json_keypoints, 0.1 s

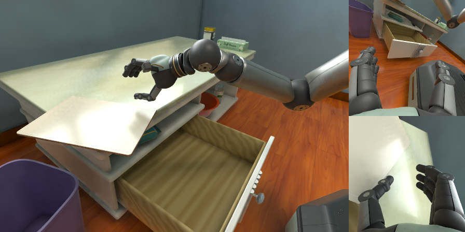R 580 -614 527, 65 -58 -49, 11 -56 82, 50, tips 0 -40 145, 23 29 147, 0 29 147, -23 29 147. L 405 83 356, 2 -98 -19, -94 -8 33, 126, tips 0 76 145, 23 -74 147, 0 -74 147, -23 -74 147. Camera 662 -60 765, -31 -78 -54, -94 33 5
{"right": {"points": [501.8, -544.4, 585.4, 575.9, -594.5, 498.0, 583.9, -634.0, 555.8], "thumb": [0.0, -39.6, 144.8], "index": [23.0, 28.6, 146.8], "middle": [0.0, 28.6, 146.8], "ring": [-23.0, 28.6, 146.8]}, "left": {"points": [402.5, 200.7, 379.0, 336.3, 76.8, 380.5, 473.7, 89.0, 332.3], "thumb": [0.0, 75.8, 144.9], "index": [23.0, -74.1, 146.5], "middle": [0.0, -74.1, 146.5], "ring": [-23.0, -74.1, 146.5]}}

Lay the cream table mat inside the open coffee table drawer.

{"right": {"points": [467.5, -508.6, 576.6, 547.2, -563.8, 500.3, 556.8, -589.7, 550.6], "thumb": [0.0, -28.6, 144.8], "index": [23.0, 23.6, 146.8], "middle": [0.0, 23.6, 146.8], "ring": [-23.0, 23.6, 146.8]}, "left": {"points": [402.5, 200.7, 378.9, 336.4, 76.8, 380.3, 473.8, 89.0, 332.2]}}
